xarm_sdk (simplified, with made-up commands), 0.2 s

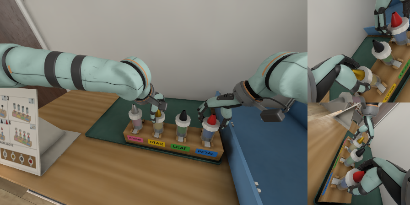R 513 -78 1004, -1 0 -100, 45 90 0, 44, tips 12 10 105, 18 68 105, 3 67 105. L 517 99 1005, 0 1 -100, -97 22 0, 44, tips 13 -10 105, 18 -68 106, 3 -67 105. Base. Head 14 21. Camera 221 23 1275, 79 23 -57, 24 -97 -6
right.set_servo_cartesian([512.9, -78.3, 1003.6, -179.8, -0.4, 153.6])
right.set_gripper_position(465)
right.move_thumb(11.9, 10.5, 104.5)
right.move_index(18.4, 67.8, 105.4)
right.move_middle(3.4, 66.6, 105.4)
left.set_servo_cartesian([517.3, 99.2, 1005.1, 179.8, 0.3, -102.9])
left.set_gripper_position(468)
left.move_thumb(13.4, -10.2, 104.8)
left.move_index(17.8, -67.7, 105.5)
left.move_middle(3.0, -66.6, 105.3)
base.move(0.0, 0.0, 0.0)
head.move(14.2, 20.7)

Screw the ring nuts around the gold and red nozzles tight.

right.set_servo_cartesian([512.2, -78.6, 1003.1, -179.8, -0.4, 134.1])
right.set_gripper_position(307)
right.move_thumb(13.9, 19.0, 104.0)
right.move_index(17.7, 62.7, 104.8)
right.move_middle(3.4, 64.0, 105.1)
left.set_servo_cartesian([518.2, 99.8, 1004.8, 180.0, 0.0, -126.2])
left.set_gripper_position(309)
left.move_thumb(12.4, -21.7, 103.2)
left.move_index(17.8, -59.7, 104.5)
left.move_middle(3.3, -64.2, 104.9)
base.move(0.1, -0.1, 0.0)
head.move(14.2, 20.6)
